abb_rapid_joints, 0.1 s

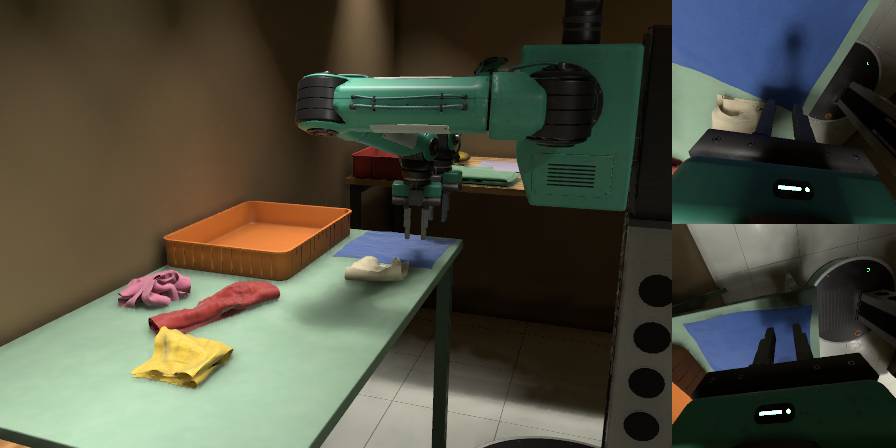R joints 97 59 -122 136 -108 69 -8, 378 -247 69, 1 1 -100, -100 3 -1, 26. L joints 91 9 -109 115 82 -73 30, 386 -49 72, 1 1 -100, -98 -21 -1, 26. Torso joints 636. Base. Camera 19 1396 489, 35 -90 -26, -93 -36 -1
T_ROB_R: MoveAbsJ [96.9,58.7,-121.9,136.5,-107.8,69.3,-8.0], vmax, fine, tool0;
T_ROB_R: g_MoveTo 25.9;
T_ROB_L: MoveAbsJ [90.9,8.5,-109.2,115.3,82.0,-73.4,29.7], vmax, fine, tool0;
T_ROB_L: g_MoveTo 25.9;
Set_torso [636.2];
Set_base [0.0,0.0,0.0];

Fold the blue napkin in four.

T_ROB_R: MoveAbsJ [95.2,57.3,-122.0,137.7,-110.1,69.2,-4.6], vmax, fine, tool0;
T_ROB_L: MoveAbsJ [90.2,7.8,-110.0,116.2,80.8,-72.6,23.7], vmax, fine, tool0;
